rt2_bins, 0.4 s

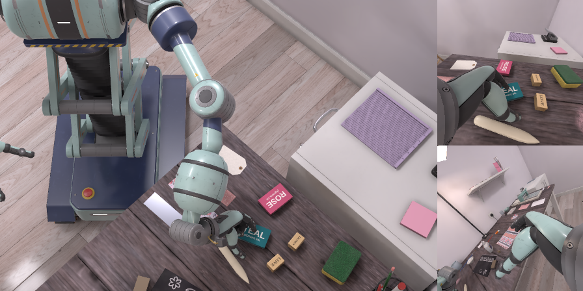R 544 -72 269, 42 82 -38, 89 -46 -1, 96, tips 15 -12 123, 21 106 124, 4 106 125, -13 107 122. L 637 474 45, 32 48 -81, 91 -40 12, 43, tips 15 -8 125, 12 -87 126, 6 -43 74, -10 -41 66. Camera 1125 413 1597, -44 -1 -90, 0 100 -1

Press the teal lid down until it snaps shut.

0 128 128 128 128 128 128 0 128 128 128 128 128 128 128 128 128 128 128 128 100 112 168 127 148 127 143 128 128 128 132 130 128 128 128 128 128 128 128
